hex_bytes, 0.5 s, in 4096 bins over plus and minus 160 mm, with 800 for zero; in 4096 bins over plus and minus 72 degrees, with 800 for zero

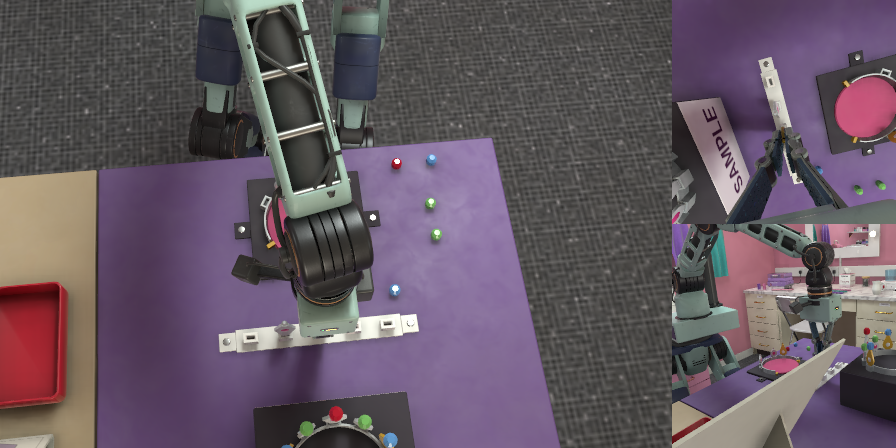R 20 887 229, 0 100 0, -12 0 99, 6. Camera 947, 4 93 38, 100 -4 0

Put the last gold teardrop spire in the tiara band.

8E1B286878057F55CAFFC
